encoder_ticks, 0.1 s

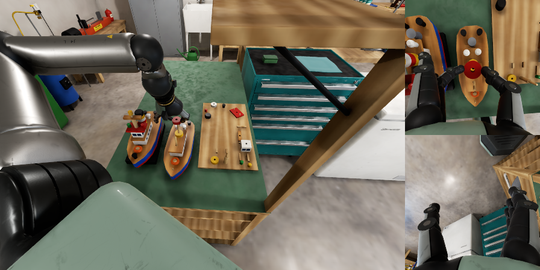R joints 1 131 10 126 -70 38 46, 379 -396 1134, 0 1 -100, 0 100 1, 126, tips 0 -75 145, 23 74 147, 0 74 147, -23 74 147. L joints 134 73 -125 133 -84 -9 -103, 458 389 1032, 35 16 -92, 35 -94 -3, 30, tips 0 25 145, 23 -83 144, 0 -23 146, -23 -78 145. Torso joints 740. Base. Head 33 48. Camera 119 43 1465, 56 36 -75, 54 -84 0
2056,3533,2158,3479,1252,2477,2571,126,0,-75,145,23,74,147,0,74,147,-23,74,147,3568,2877,625,3560,1095,1947,872,30,0,25,145,23,-83,144,0,-23,146,-23,-78,145,740,0,0,2048,2421,2596

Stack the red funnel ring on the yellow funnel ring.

2055,3533,2158,3478,1252,2477,2571,126,0,-75,145,23,74,147,0,74,147,-23,74,147,3561,2876,624,3559,1100,1940,873,16,0,15,142,23,-89,140,0,-6,141,-23,-78,145,740,0,0,2048,2421,2596
